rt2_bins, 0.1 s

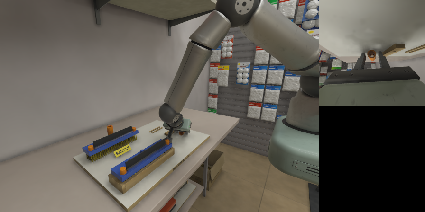R 483 141 32, 22 -71 -67, 95 30 0, 38. Camera 113 712 358, 64 -72 -28, -75 -66 -4

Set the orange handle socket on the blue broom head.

0 128 128 128 128 128 128 167
